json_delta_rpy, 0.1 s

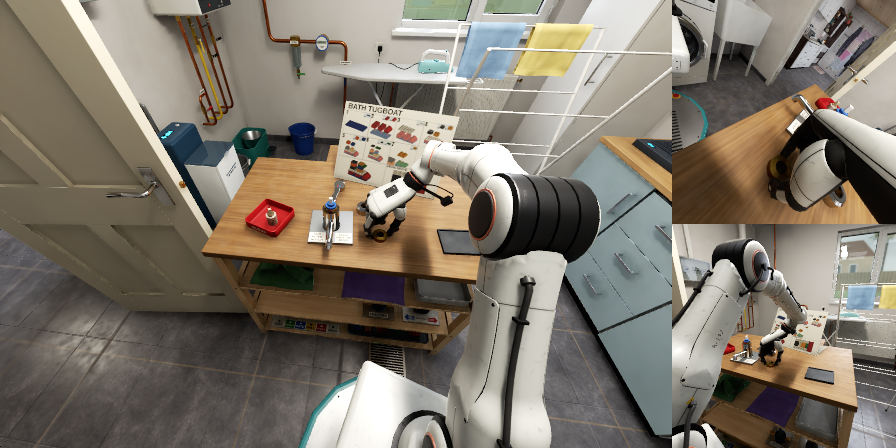R 553 262 21, -2 0 -100, -57 82 1, 23, tips 22 35 176, 21 98 177, 9 62 95, -14 58 85, -30 58 77. Base. Camera 14 189 647, 61 27 -74, 40 -92 0

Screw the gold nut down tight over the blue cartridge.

{"arm": {"position": {"x": 0.0, "y": 0.3, "z": 0.9}, "grip": 0.06, "middle": {"middle_x": 0.0, "middle_y": 0.5, "middle_z": -1.2}, "ring": {"ring_x": 0.1, "ring_y": 0.3, "ring_z": -1.2}, "little": {"little_x": -0.2, "little_y": 0.4, "little_z": -1.0}}}
